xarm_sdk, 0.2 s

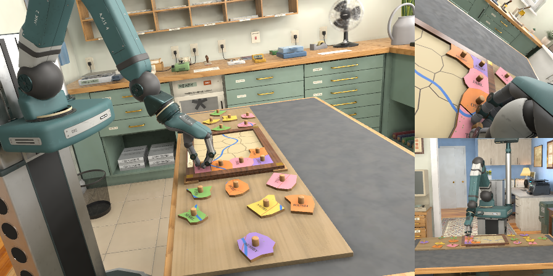R 506 7 38, 0 3 -100, 100 -6 0, 4, tips 15 37 124, 24 57 126, 6 57 125. Camera 814 -698 377, -35 87 -34, 94 33 -12
arm.set_servo_cartesian([506.1, 7.0, 38.3, 179.9, -1.5, 86.7])
arm.set_gripper_position(38)
arm.move_thumb(15.4, 37.4, 124.4)
arm.move_index(24.3, 56.6, 125.5)
arm.move_middle(6.1, 56.8, 125.3)

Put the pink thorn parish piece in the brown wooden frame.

arm.set_servo_cartesian([506.2, 7.1, 39.2, 179.9, -1.6, 87.2])
arm.set_gripper_position(79)
arm.move_thumb(15.3, 34.4, 124.5)
arm.move_index(24.2, 60.2, 125.6)
arm.move_middle(6.1, 60.2, 125.2)
